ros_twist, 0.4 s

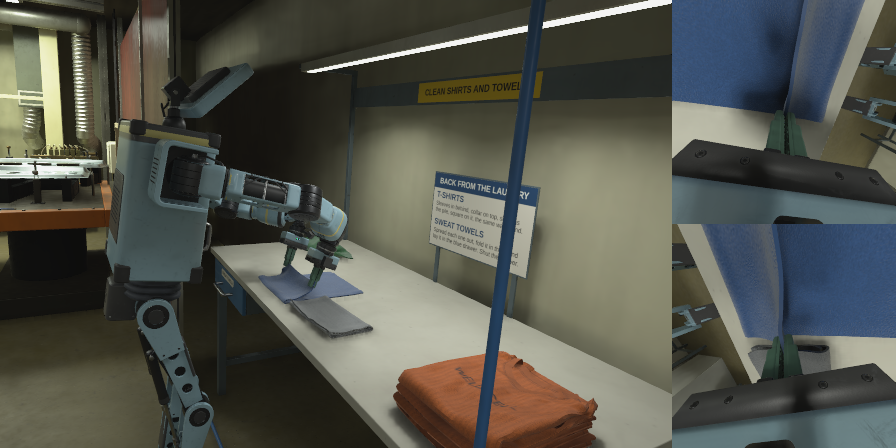R 458 -133 859, -38 0 -93, 93 -1 -38, 3. L 473 119 862, -36 -17 -92, -93 0 37, 3. Base. Camera -291 -1533 1404, 50 84 -20, 86 -50 6

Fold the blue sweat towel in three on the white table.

right_twist: {linear: {x: 0.046, y: -0.003, z: -0.059}, angular: {x: 0.01, y: 0.14, z: 0.00}}
right_gripper: {position: 0.000}
left_twist: {linear: {x: 0.053, y: -0.002, z: -0.060}, angular: {x: 0.01, y: 0.13, z: -0.01}}
left_gripper: {position: 0.000}
cmd_vel: {linear: {x: 0.000, y: 0.000}, angular: {z: 0.000}}
